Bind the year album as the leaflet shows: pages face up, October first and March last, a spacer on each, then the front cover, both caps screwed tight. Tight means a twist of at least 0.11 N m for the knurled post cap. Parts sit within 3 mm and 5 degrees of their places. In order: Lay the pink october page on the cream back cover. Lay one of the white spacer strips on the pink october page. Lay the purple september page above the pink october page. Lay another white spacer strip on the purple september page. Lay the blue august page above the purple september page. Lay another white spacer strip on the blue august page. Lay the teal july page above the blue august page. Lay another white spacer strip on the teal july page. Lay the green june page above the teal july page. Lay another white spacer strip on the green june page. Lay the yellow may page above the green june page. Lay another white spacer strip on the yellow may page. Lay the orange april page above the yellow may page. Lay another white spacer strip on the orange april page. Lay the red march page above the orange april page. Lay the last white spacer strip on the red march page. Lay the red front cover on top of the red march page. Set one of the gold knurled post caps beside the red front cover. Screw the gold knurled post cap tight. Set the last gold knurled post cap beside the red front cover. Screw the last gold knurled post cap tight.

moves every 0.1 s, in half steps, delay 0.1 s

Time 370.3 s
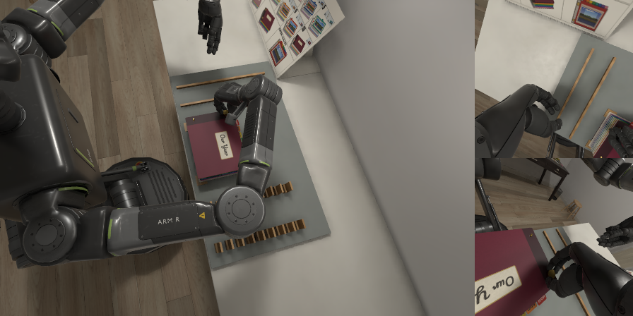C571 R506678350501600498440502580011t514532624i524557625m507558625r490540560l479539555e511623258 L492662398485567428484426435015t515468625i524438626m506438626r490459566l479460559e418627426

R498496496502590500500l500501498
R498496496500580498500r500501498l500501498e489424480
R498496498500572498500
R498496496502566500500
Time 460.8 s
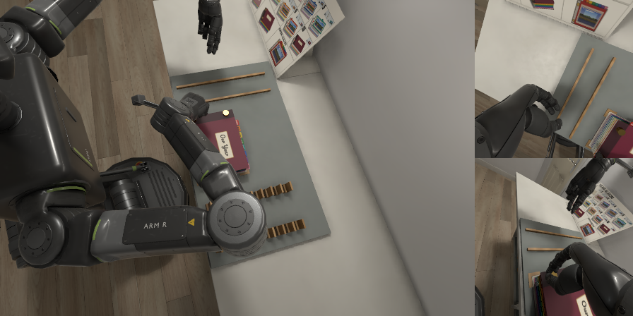C571 R478678344500600501538499592001t519538622i523548623m508559625r490543556l478541551e509608256 L492662398485567428484426435015t515468625i524438626m506438626r490459566l479460559e418626426

Rt495516494i499495498m497485493
R504498494498498500500t498507497i499499499m499493497
R508498490498496500500t500499500i500502500m501500500
R510498490498496500500t500498500i500502500m501501500
Rt499498500i500502500m500501499
R506500494t498497500i500502500m500501499
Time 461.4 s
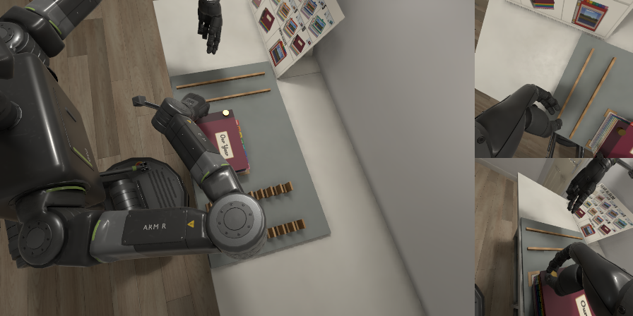C571 R478678343500600501536499593006t521536623i523551623m509562626r490543556l478541551e509607254 L492662398485567428484426435015t515468625i524438626m506438626r490459566l479460559e418626426

R506500494t498496500i500503500m500502499
Rt497490501i501514501m499506499r500498504l500500503
Rt497491501i501517501m499506499r500499504l500499503
Rt497495501i500516501m498503500r500498507l501498506
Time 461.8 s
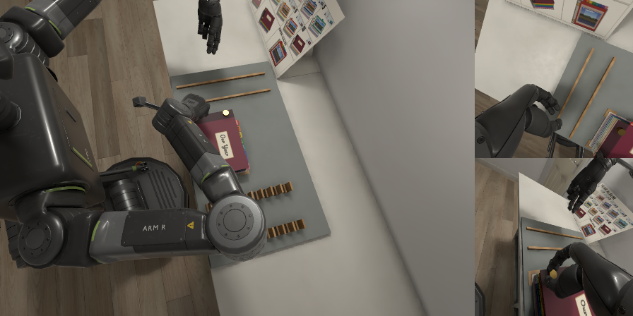C571 R479678343501600500537499593021t518528623i524561624m508567625r490542558l478541553e509607254 L492662398485567428484426435015t515468625i524438626m506438626r490459566l479460559e418626426

Ri499505501
R496498498500498500500i499499501m499499501r500500503l500500503
R496498498500486500500i500496500m500499500r500500502l500500502
R498498498500472500500m500499500r500500502
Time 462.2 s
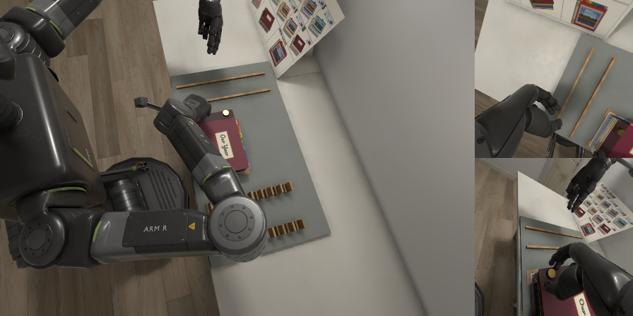C571 R479679343500600500535500594029t516525624i523569625m506569626r490541564l479540558e509607253 L492662398485567428484426435015t515468625i524438626m506438626r490459566l479460559e418626426

R500498496498454500500i500499500
R500500496498438500500r500500501l500500501e493472482
R500498498500434500500
R500496500502434500500
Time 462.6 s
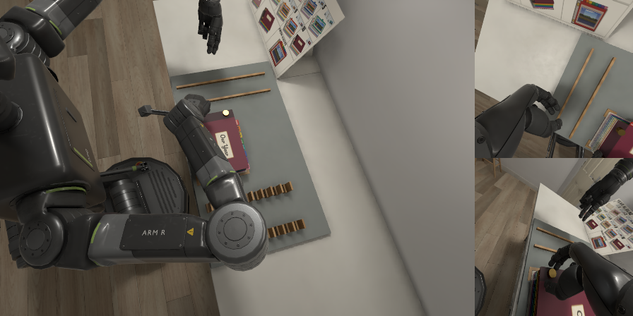C571 R479679342501600499501501600027t516525624i524568625m506567625r490540566l478539559e508603250 L492662398485567428484426435015t515468625i524438626m506438626r490459566l479460559e418626426

R498498500502438502500e508532494
R500498500502444502500e516568489
R500500496500450500500
R500498496500464500500
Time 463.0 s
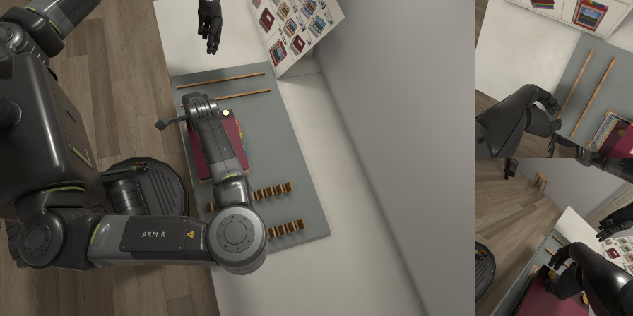C571 R479679343500600500461500592027t516525624i524568625m506568625r490540566l478539560e510612249 L492662398485567428484426435015t515468625i524438626m506438626r490459566l479460559e418626426

R496496496500480500500
hold
R498498498
hold
